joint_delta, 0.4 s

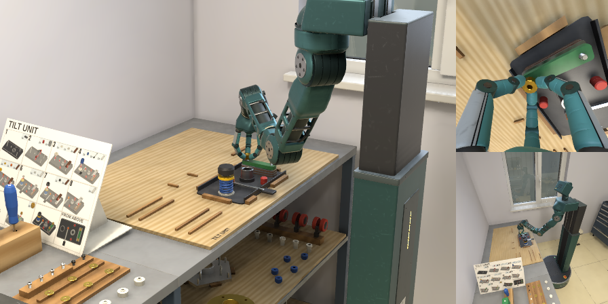R joints 38 29 88 -15 -74 -157, 484 -357 856, 9 -7 -99, -47 88 -11, 17, tips 0 -20 151, 13 7 151, -14 8 152. Torso joints 635. Base. Camera -611 1579 1629, 49 -81 -33, -86 -52 0

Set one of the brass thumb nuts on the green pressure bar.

R458591347283320903499t500529483i468478471m528480478 B500500500
